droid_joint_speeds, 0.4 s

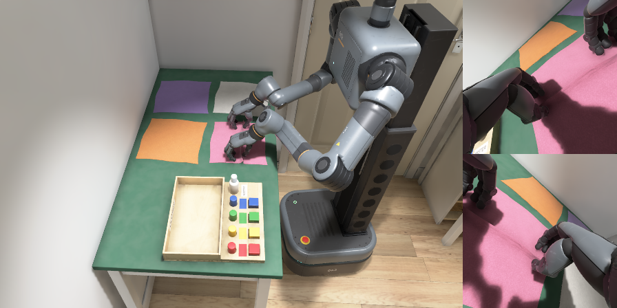R joints -11 16 -34 115 -18 -69 46, 454 -140 16, 1 1 -100, 99 -13 1, 25, tips 17 29 122, 26 69 124, 6 73 124, -14 66 121. L joints 38 43 -82 111 4 -67 86, 478 28 16, 2 0 -100, -99 14 -2, 27, tips 17 -27 122, 25 -68 124, 6 -74 124, -14 -66 121. Torso joints 709. Base. Camera 602 1020 1051, -6 -69 -72, -100 9 0

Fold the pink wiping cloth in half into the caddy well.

[0.00, 0.00, 0.00, 0.00, 0.00, 0.00, 0.00, 0.56, 0.000, -0.021, 0.003, 0.002, 0.016, 0.004, 0.000, 0.015, 0.002, -0.002, 0.027, 0.000, 0.00, 0.00, 0.00, 0.01, 0.01, 0.00, 0.00, 0.56, -0.002, 0.017, 0.001, 0.001, -0.014, 0.001, 0.000, -0.013, 0.001, -0.002, -0.026, 0.000, 0.000, 0.000, 0.000, 0.000]
